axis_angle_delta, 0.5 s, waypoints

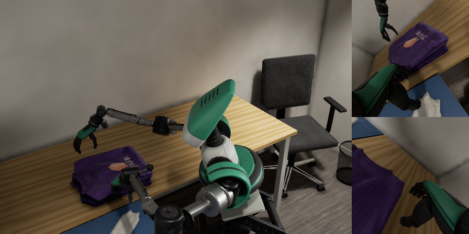R 720 -332 121, 3 0 -100, 90 43 3, 69, tips 15 5 125, 21 89 125, 4 89 125, -13 90 122, -27 88 110. L 496 16 96, 2 1 -100, -52 85 0, 70, tips 15 -4 125, 21 -89 125, 4 -89 125, -13 -90 122, -27 -91 108. Base. Camera 298 1257 1209, -3 -86 -50, -100 6 -4

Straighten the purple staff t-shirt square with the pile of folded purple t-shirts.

right position: 1.2 -0.3 -4.1; rotation: 0.00 0.01 1.00 2.6; gripper: 7.0; thumb: 0.0 0.0 0.0; index: 0.0 0.0 0.0; middle: 0.0 0.0 0.0; ring: 0.0 0.0 0.0; little: -0.1 0.3 -0.2
left position: -0.2 -0.5 -1.6; rotation: 0.49 0.48 -0.73 4.7; gripper: 7.0; thumb: 0.0 0.0 0.0; index: 0.0 0.0 0.0; middle: 0.0 0.1 0.0; ring: 0.0 0.0 0.0; little: 0.0 0.0 0.0
base: 0.0 0.0 0.0
